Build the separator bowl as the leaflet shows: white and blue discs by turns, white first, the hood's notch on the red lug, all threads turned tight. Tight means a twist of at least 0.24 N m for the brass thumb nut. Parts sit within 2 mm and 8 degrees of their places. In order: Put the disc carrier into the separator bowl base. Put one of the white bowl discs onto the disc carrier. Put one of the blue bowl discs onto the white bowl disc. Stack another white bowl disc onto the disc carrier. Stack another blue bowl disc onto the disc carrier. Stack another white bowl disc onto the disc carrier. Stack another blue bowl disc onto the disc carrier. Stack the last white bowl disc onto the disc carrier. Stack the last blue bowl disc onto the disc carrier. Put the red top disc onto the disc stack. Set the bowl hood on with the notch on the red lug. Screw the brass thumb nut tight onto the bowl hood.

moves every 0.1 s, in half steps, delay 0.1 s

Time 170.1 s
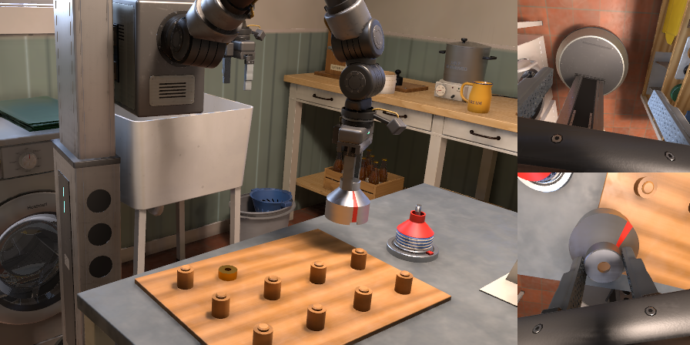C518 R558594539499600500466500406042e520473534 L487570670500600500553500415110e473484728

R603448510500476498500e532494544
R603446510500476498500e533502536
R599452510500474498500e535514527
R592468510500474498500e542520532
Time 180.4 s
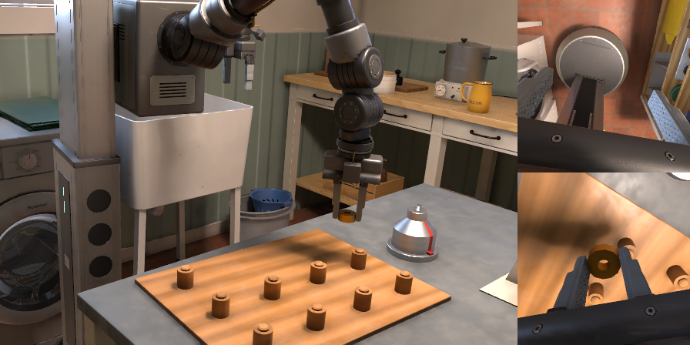C518 R556607527500600500599500487035e527481533 L487570670500600500553500415110e473484728

R618476557500472500500e554512559
R612478553502472500500e553514562
R599482547502472500500e545516555
R576488538500476498500
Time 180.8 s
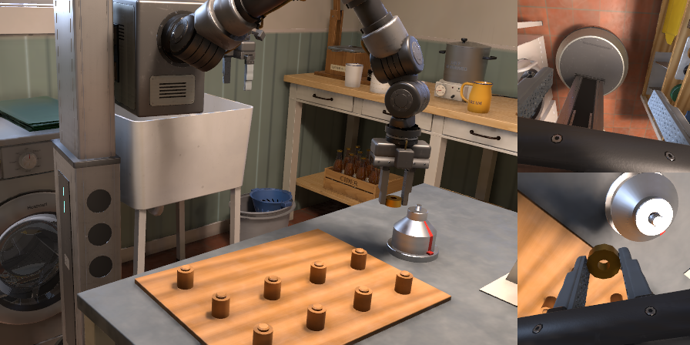C518 R580603538499600500600501507035e538484545 L487570670500600500553500415110e473484728

R555496526500482498500
R532502515500488498500
R514502507
hold
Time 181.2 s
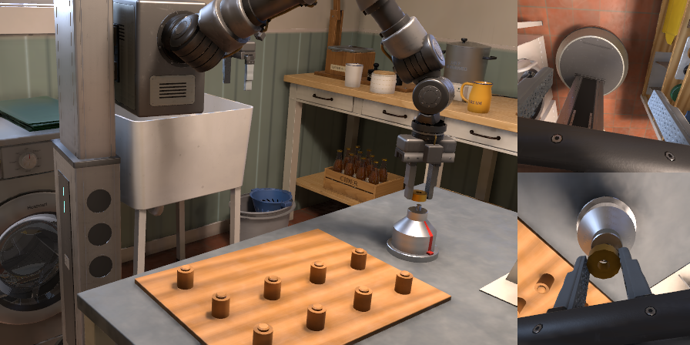C518 R590602543500600500598500519035e542487550 L487570670500600500553500415110e473484728

hold
hold
hold
R500506498
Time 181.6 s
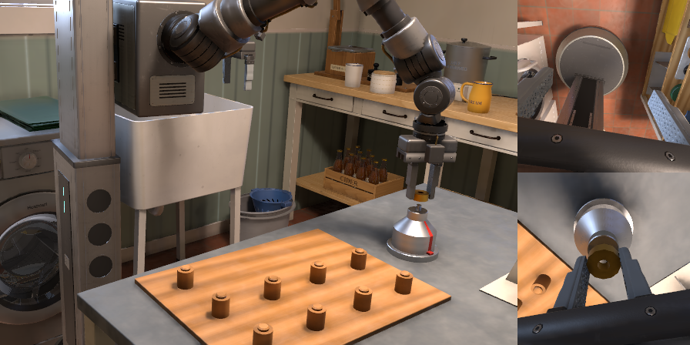C518 R590602543500600500598500519035e542487550 L487570670500600500553500415110e473484728

R500514498
R500516498
R500512500
R498510500
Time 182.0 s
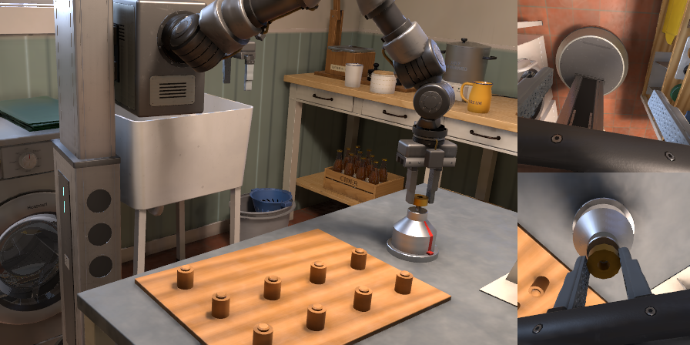C518 R590605542500600500598500519035e543489550 L487570670500600500553500415110e473484728

R498508500
R498506500
hold
hold
R498500502502546500500
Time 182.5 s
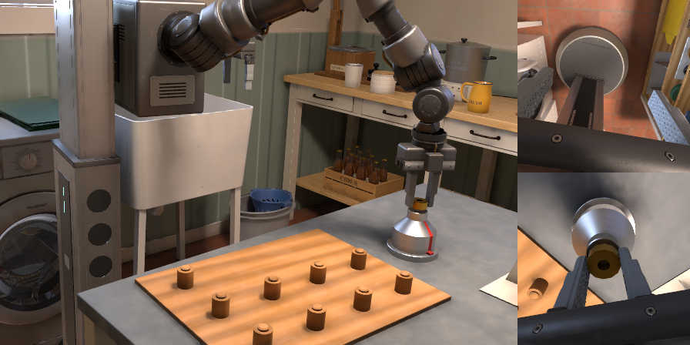C518 R590606542500600500598500519035e544490550 L487570670500600500553500415110e473484728

R498500502502594500500
R498500502500618500500
R498500502500620500500
R498500502502620500500
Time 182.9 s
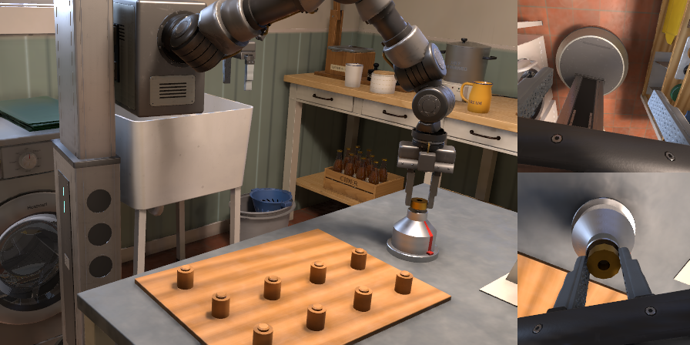C518 R590606542500600500591500457035e542492543 L487570670500600500553500415110e473484728

R500500502502620500500
R500500502500622500500
R500500502500620500500
R500500502500622500500
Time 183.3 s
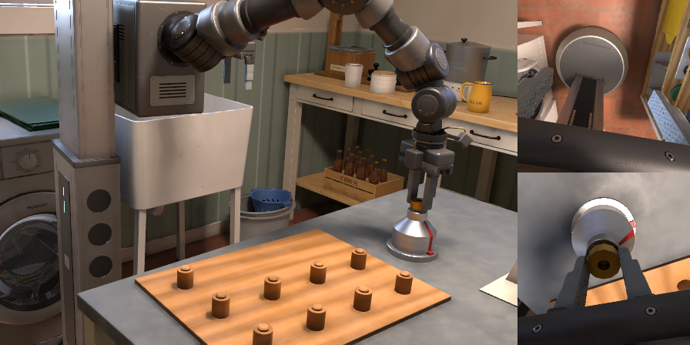C518 R590606542500600500527500404035e540497537 L487570670500600500553500415110e473484728

R500500502500620500500
R500500502500620498500
R500500502500618498500
R500500502500618500500
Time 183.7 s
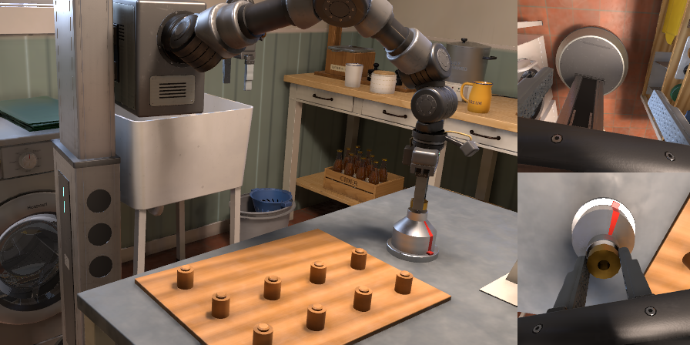C518 R590606542500600500445500417035e538502531 L487570670500600500553500415110e473484728

R500500502500618500500
R500500502500620500500
R500500502500618500500
R500500502500618500500
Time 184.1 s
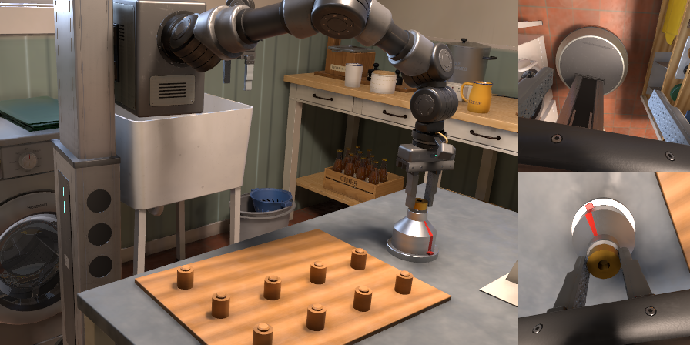C518 R590607542500600500401500487035e537507527 L487570670500600500553500415110e473484728

R500500502500618500500
R500500502500620500500
R500500502500620500500
R500500502500618500500
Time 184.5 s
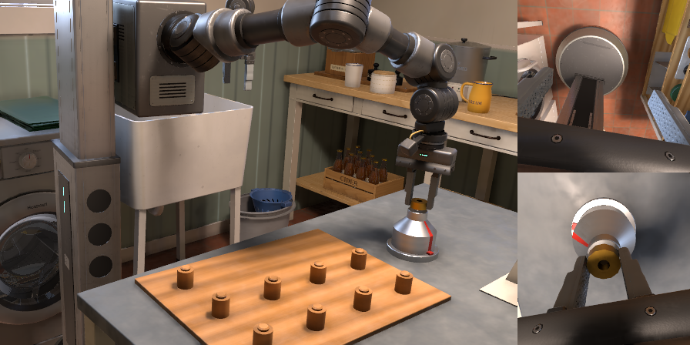C518 R590607542500600500425500566035e537511525 L487570670500600500553500415110e473484728

R500500502500618500500
R500500502500620500500
R500500502500614500500
R500500502500584500500
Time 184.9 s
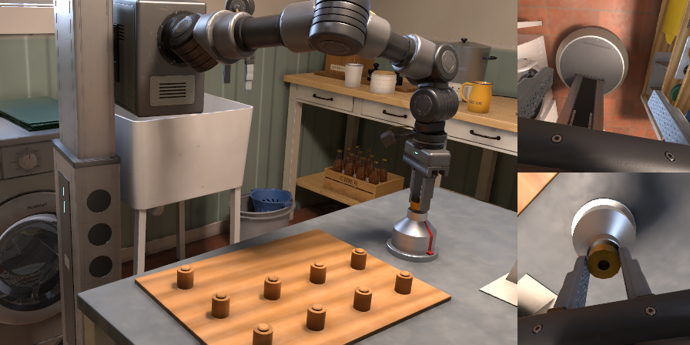C518 R590607542500600500500500600035e536515524 L487570670500600500553500415110e473484728

R500500502500548500512
R500500502500522500500
hold
hold
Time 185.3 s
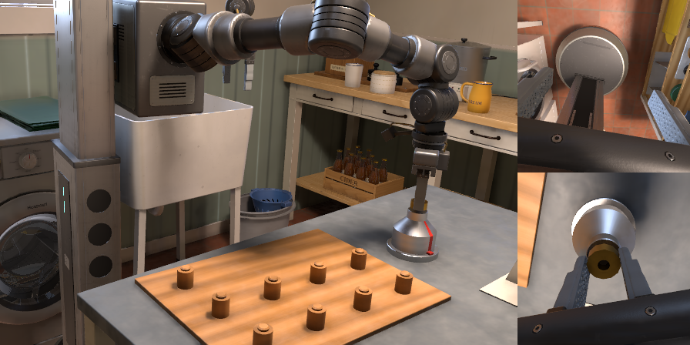C518 R590607542500600501532500595045e536515523 L487570670500600500553500415110e473484728

R498500500500490500500
R498500500500450500500
R498498500500408500500
R500498500500384500500
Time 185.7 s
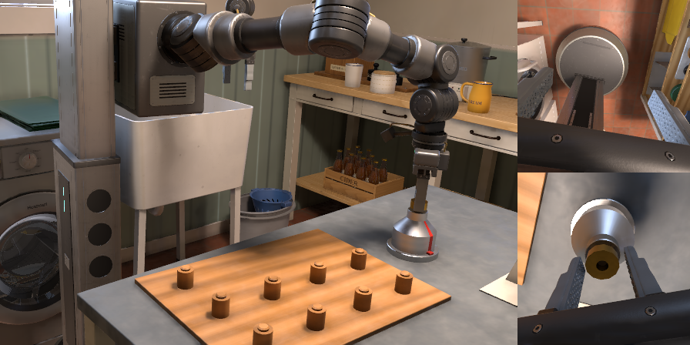C518 R590607542500600501509499600047e537514524 L487570670500600500553500415110e473484728

R500498500500378500500
R500500500500378500500
R500500500500380500500e501488506
R500500500500378500500
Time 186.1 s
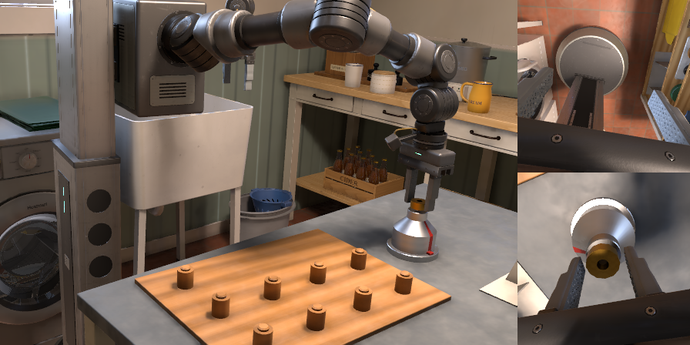C518 R590607542500600500431499572047e537511526 L487570670500600500553500415110e473484728

R498500500500376500500
R498498500500378498500
R498498500500378500500
R500498500500378500500
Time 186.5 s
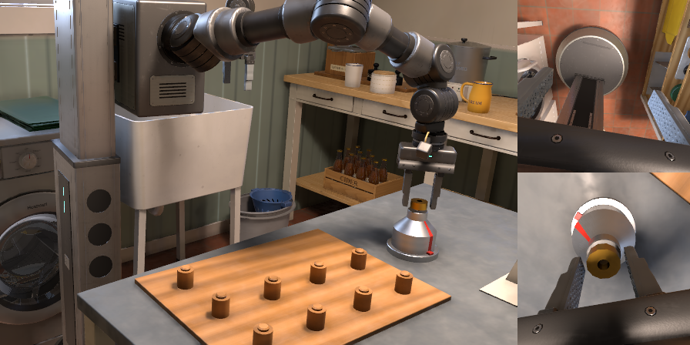C518 R590607542500600500400500493047e537506528 L487570670500600500553500415110e473484728

R500500500500378500500
R500500500500378500500
R500500500500380500500
R500498500502378500500
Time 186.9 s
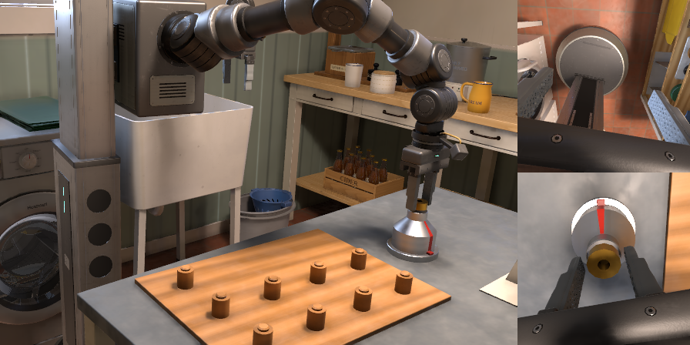C518 R590607542500600500441500419047e539501532 L487570670500600500553500415110e473484728

R500498500500378500500
R500498500500380500500
R500500500500378500500
R498500500502378500500
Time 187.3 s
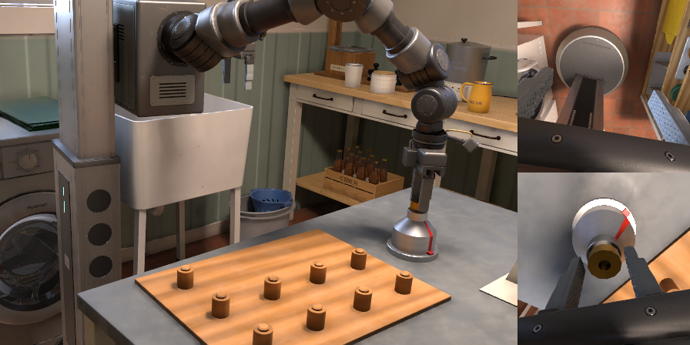C518 R590607542500600500525500403047e540496538 L487570670500600500553500415110e473484728

R498498500502380500500
R500498500500380500500
R500500500500378500500
R500500500500378500500
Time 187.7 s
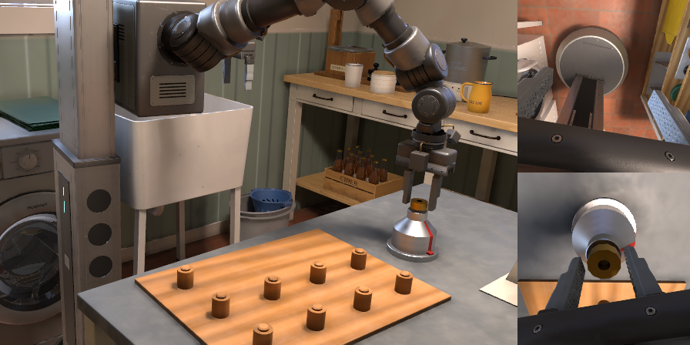C518 R590607542500600500590500456047e542492545 L487570670500600500553500415110e473484728

R500498500500386500500
R498498500500428500500
R498500500502470500500
hold
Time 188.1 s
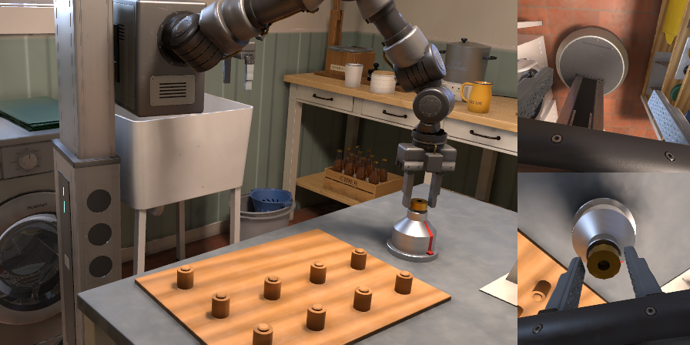C518 R590607542500600500598500520047e544490549 L487570670500600500553500415110e473484728

hold
R500500500500502500481
hold
hold
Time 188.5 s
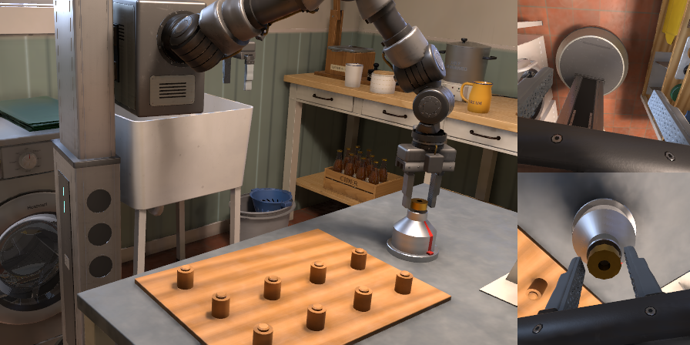C518 R590607542500600501598500520040e544490549 L487570670500600500553500415110e473484728

hold
R500498500500508500500
R500498500500546500500
R500498500498590500490
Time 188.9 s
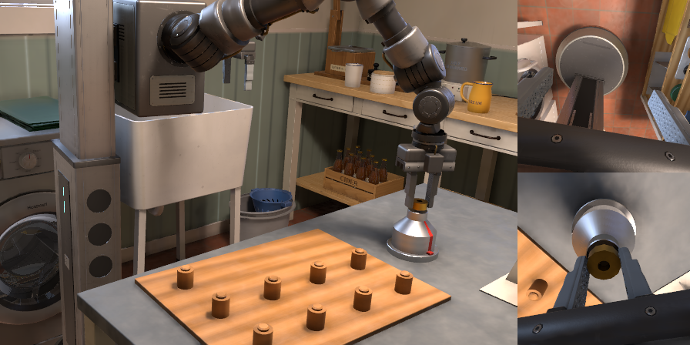C518 R590607542500600501599500515035e543490548 L487570670500600500553500415110e473484728

R500498500498614500500
R500498500500618500500
R500498500500618500500
R500498500500618500500
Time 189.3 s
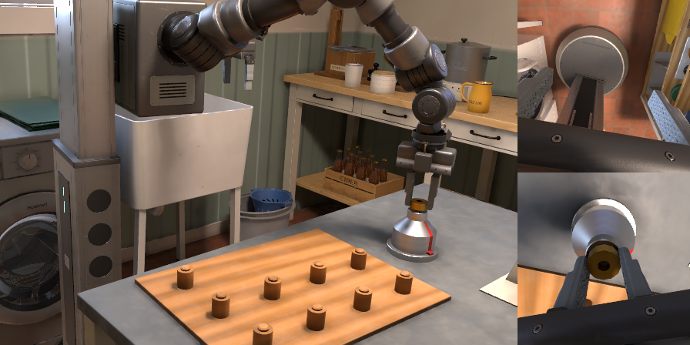C518 R590607542500600500580500440035e541494541 L487570670500600500553500415110e473484728

R498498500500620500500
R498498502500620500500
R498498502500620500500
R498498502500620500500
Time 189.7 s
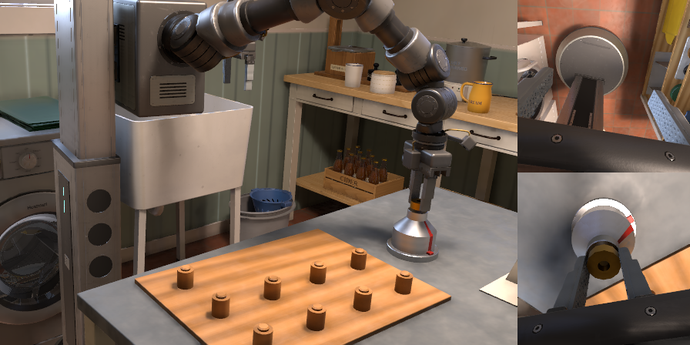C518 R590607542500600500507500400035e539498535 L487570670500600500553500415110e473484728

R498498502500618500500
R498498502500618500500
R498498502500620500500
R498498502500618500500
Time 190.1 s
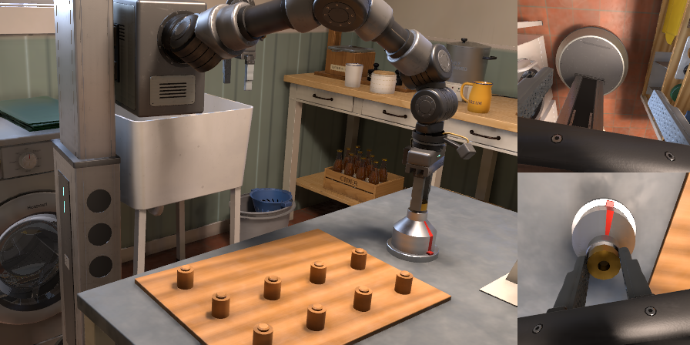C518 R590607542500600500429500429035e538504530 L487570670500600500553500415110e473484728

R498498502500618500500
R498498502500620500500
R500498502500620500500
R500498502500618500500
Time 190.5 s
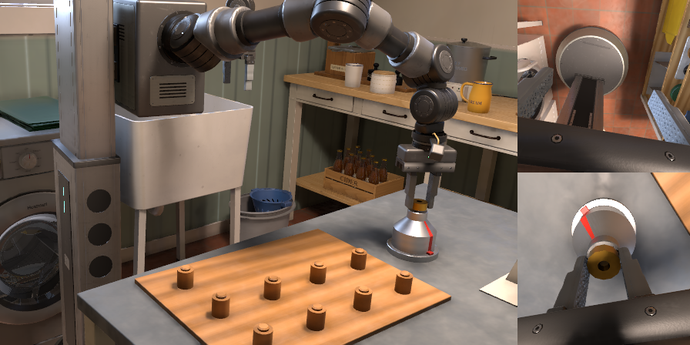C518 R590607542500600500400500506035e537509526 L487570670500600500553500415110e473484728

R500498502500618500500
R500498502500618500500
R500498502500620500500
R500498502500620500500
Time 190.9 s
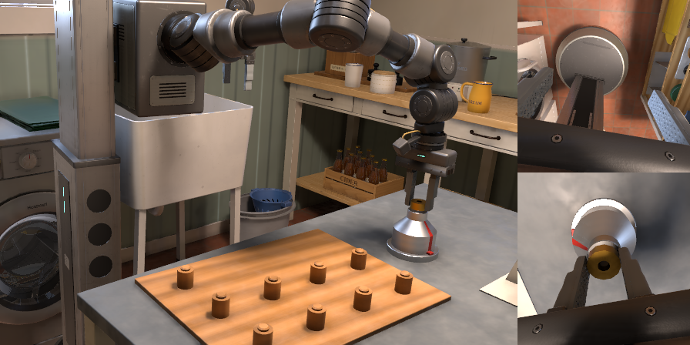C518 R590607542500600500439500579035e537513524 L487570670500600500553500415110e473484728

R500498502500618500500
R500498502500612500500
R500498502500582500500
R500498502500550500512
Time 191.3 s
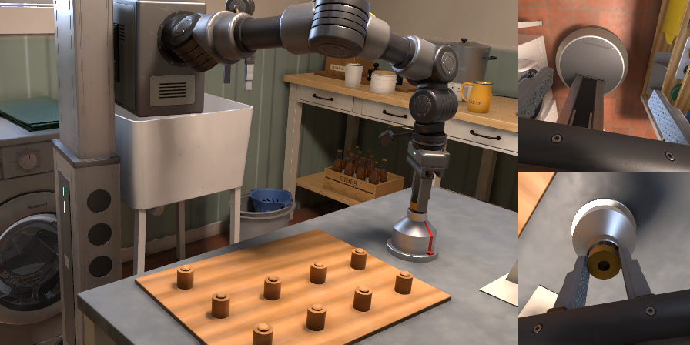C518 R590607542500600500515500599035e536515523 L487570670500600500553500415110e473484728

R500498502500522500500
hold
hold
R500500500500490500500
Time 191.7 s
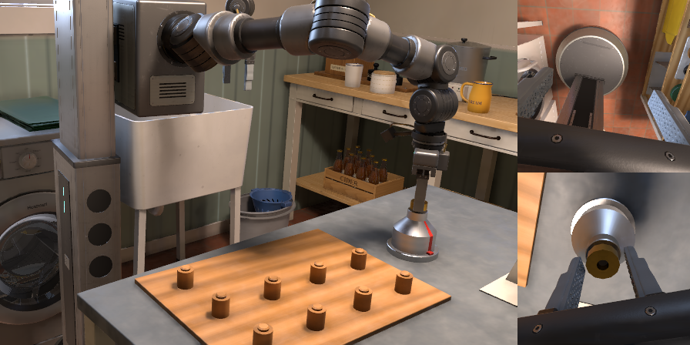C518 R590607542500600500530500595047e536515523 L487570670500600500553500415110e473484728

R500500500500450500500
R500500500500408500500
R498500500500384500500
R498498500500378500500e501486506
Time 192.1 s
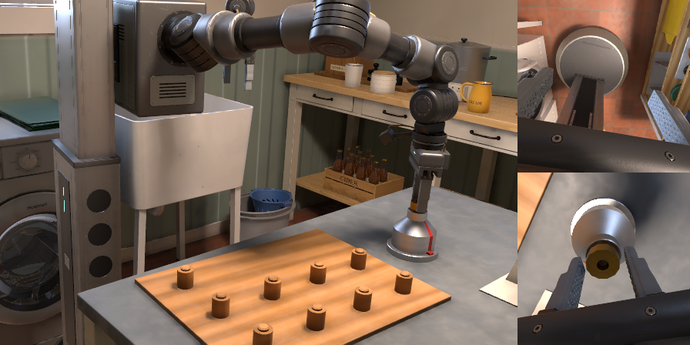C518 R590607542500600500487500599047e537513524 L487570670500600500553500415110e473484728

R500498500500378500500
R500500500500378500500
R500500500500378500500
R498500500500378500500
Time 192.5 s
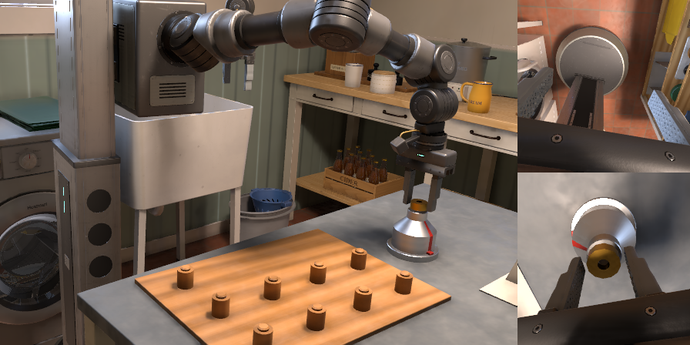C518 R590607542500600501415500553047e537510526 L487570670500600500553500415110e473484728

R498498500500378500500
R500498500500378500500e503482512
R500498500500378498500
R500500500500380500500
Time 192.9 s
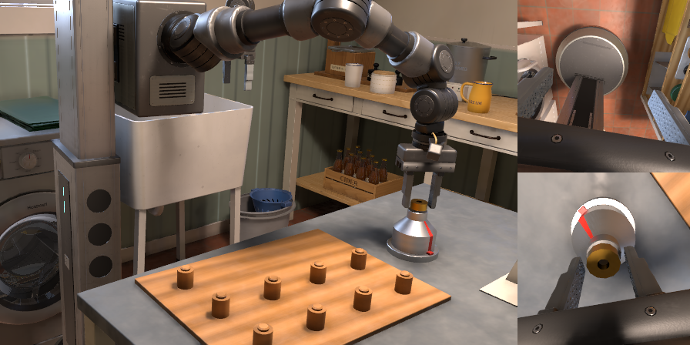C518 R590607542500600500405500469047e538505529 L487570670500600500553500415110e473484728

R500500500500378500500
R500500500500380500500
R498498500500378500500
R500498500500378500500
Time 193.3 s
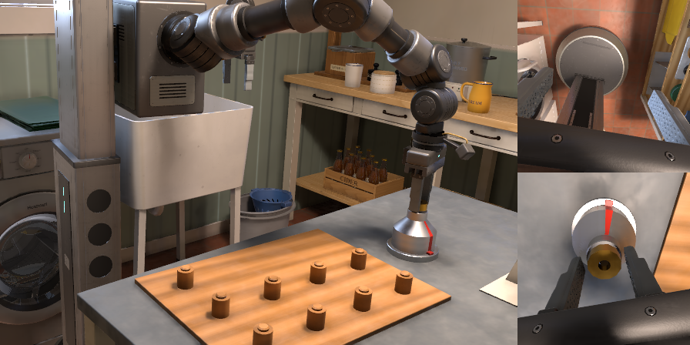C518 R590607542500600500463500407047e539500533 L487570670500600500553500415110e473484728

R500500500500380500500
R500500500500378500500
R498498500500376500500
R498498500502380500500
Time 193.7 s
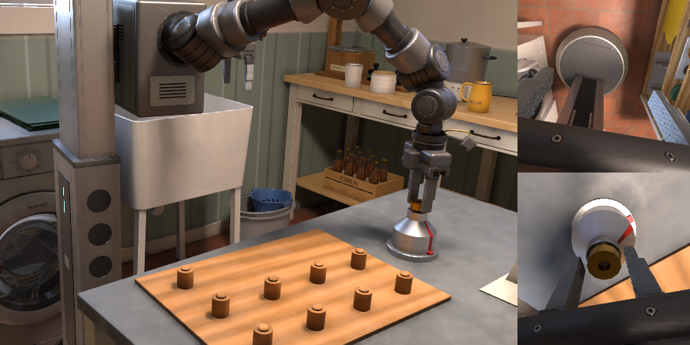C518 R590607542500600500547500412047e541495539 L487570670500600500553500415110e473484728

R500498500502378500500
R500500500500380500500
R500500500500378500500
R500500500500386500500
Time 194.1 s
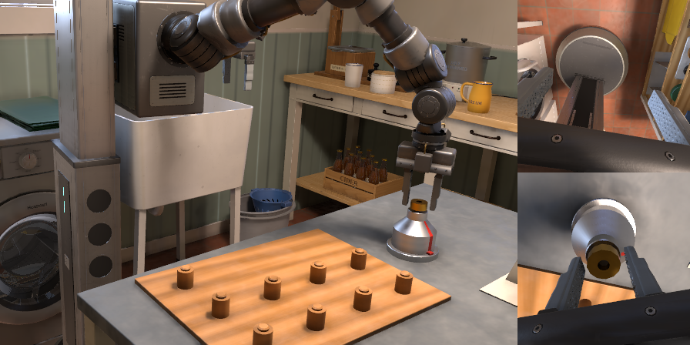C518 R590607542500600500598500479047e543491546 L487570670500600500553500415110e473484728

R500498500500426500500
hold
R498500500500496500500
hold
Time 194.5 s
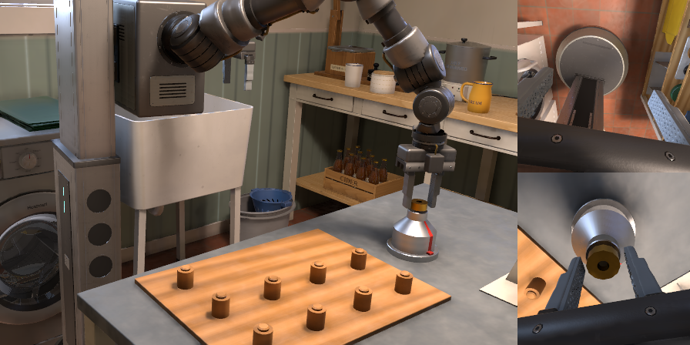C518 R590607542500600500597500522047e544490549 L487570670500600500553500415110e473484728

R500500500
R500498500500500500481
hold
hold
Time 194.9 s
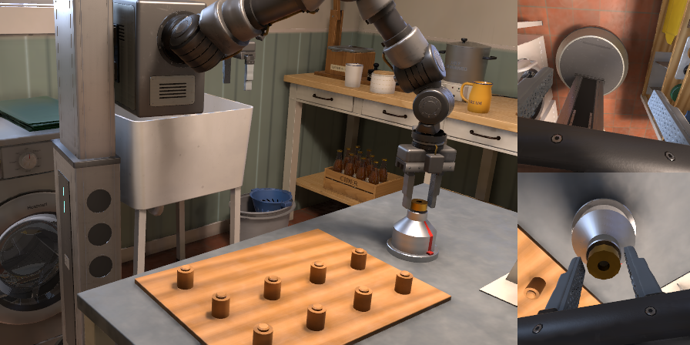C518 R590607542500600500597500523035e544490549 L487570670500600500553500415110e473484728

hold
R500500500500508500500
R500500500500548500500
R500500500500590500490
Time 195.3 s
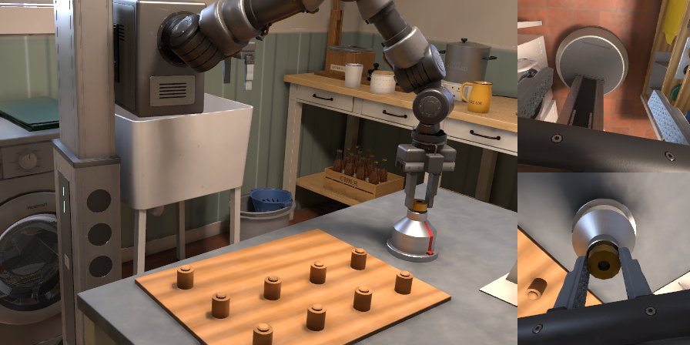C518 R590607542500600500599500510035e543491548 L487570670500600500553500415110e473484728

R500500500500614500500
R500500500500620500500
R500500500500620500500
R500500500500618498500
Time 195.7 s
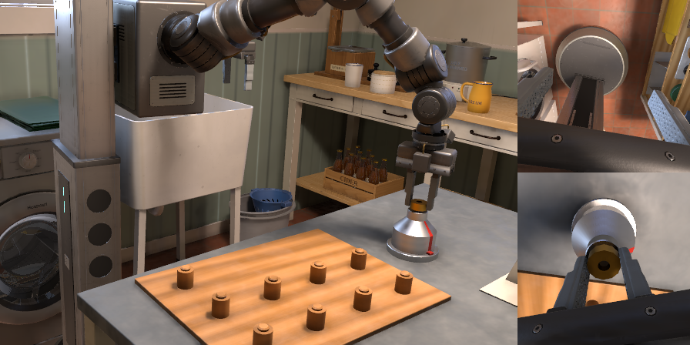C518 R590607542500600500574500433035e541494541 L487570670500600500553500415110e473484728

R498500500500618498500
R498500500500618500500
R498500500500618500500
R498500502500620500500
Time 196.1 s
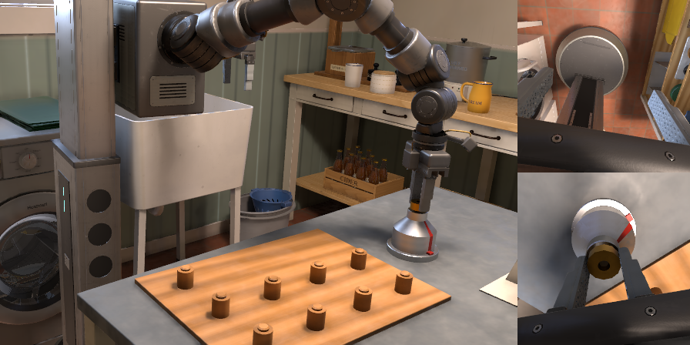C518 R590607542500600500499500400035e539499534 L487570670500600500553500415110e473484728

R498500502500618500500
R498500502500616500500
R498500502500620500500
R498500502500620500500
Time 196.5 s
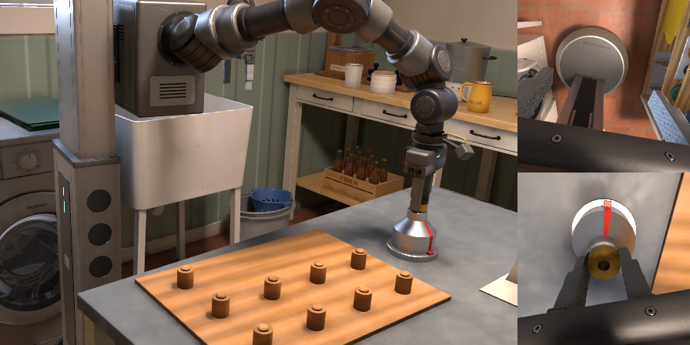C518 R590607542500600500424500435035e538504530 L487570670500600500553500415110e473484728

R498500502500620500500
R498500502500618500500
R498500502500618500500
R501500504500620500500
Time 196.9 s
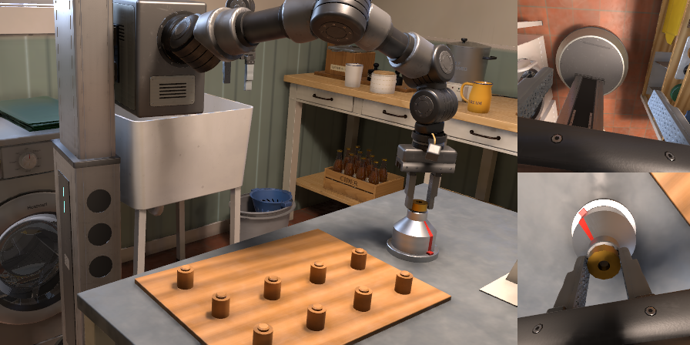C518 R590607542500600500401500514035e537509526 L487570670500600500553500415110e473484728

R501500504500620500500
R501500504500620500500
R501500504500618500500
R501500504500618500500
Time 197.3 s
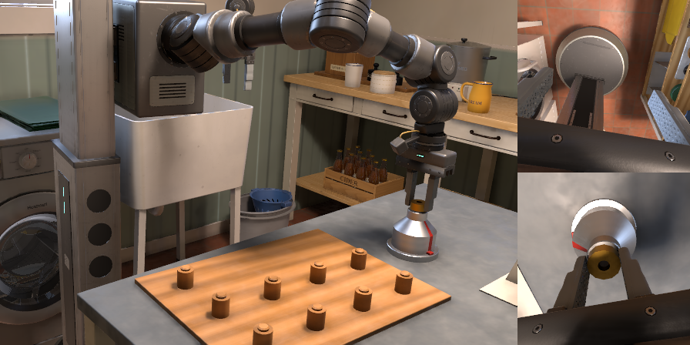C518 R590607542500600500446500584035e537513525 L487570670500600500553500415110e473484728

R501500504500618498500
R502500502500614498500
R502500502500582500500
R502500502500548500512
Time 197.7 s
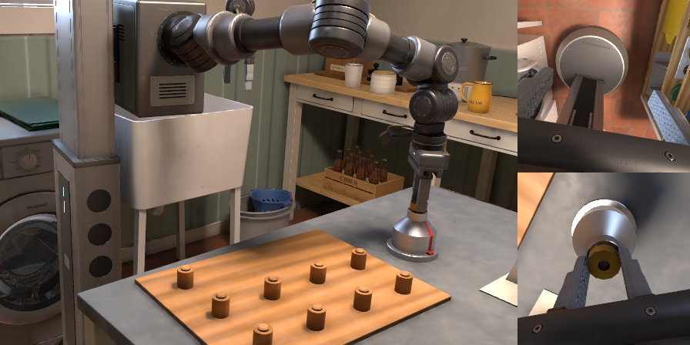C518 R590607542500600500518500598035e537515524 L487570670500600500553500415110e473484728

R502500502500522500500
hold
hold
hold
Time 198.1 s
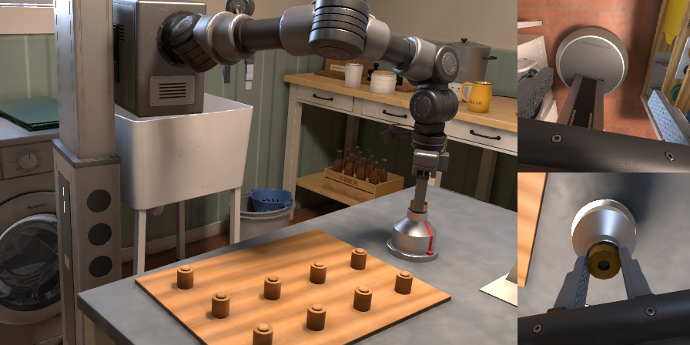C518 R590607542500600500528500596035e537516523 L487570670500600500553500415110e473484728

hold
hold
hold
R498498502500490498500
